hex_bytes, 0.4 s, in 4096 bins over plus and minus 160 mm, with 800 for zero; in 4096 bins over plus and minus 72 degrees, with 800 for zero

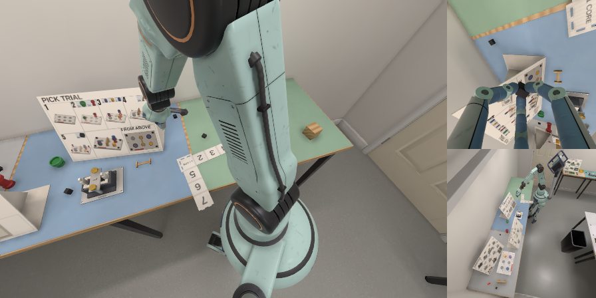R -265 507 463, -35 88 33, -46 14 -87, 14, tips 0 -15 146, 13 7 146, -14 7 146. Base. Head -63 57. Camera 708, 0 84 54, 100 0 0

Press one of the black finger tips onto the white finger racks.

675D2E78C7707A9679FFF800800800800800800800800800800800800800800
